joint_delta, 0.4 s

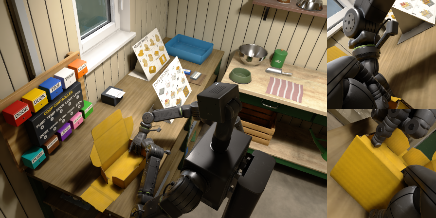R joints 60 38 -81 74 115 -58 -79, 513 -116 20, -2 12 -99, -12 99 12, 7, tips 13 30 105, 18 50 106, 3 49 103, -13 47 103, -26 94 81. L joints 27 10 -58 112 4 -64 29, 449 -112 91, 26 -20 -95, -73 60 -33, 0, tips 18 -37 68, 14 -40 105, 5 -36 62, -8 -34 56, -19 -32 51. Torso joints 795. Base. Camera -116 712 1210, 39 -66 -64, -83 -55 6

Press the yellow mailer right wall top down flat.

R498494502486504496491493t501506498i499495498m500497499r500498499l500500500 L485507496475491538501500t500500500i500500500m500500501r500500501l500500500 B500500500
